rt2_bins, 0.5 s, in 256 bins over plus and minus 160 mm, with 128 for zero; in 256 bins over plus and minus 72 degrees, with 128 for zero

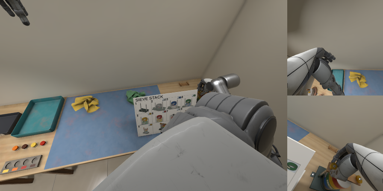R 188 -710 184, 0 1 -100, 76 -65 -1, 20, tips 16 33 134, 25 69 135, 6 69 135, -12 65 132. L 691 -61 670, 0 0 -100, -100 0 0, 104, tips 9 10 133, 25 -112 135, 6 -113 135, -11 -113 131. Base. Head -43 52. Camera 107 -55 783, 45 -43 -79, -69 -73 0

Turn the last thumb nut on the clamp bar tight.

0 129 128 128 128 128 59 204 127 116 131 129 136 131 128 131 129 128 129 128 129 128 128 128 128 128 0 128 128 128 128 128 128 128 128 128 128 128 128 128 128 128 128 128
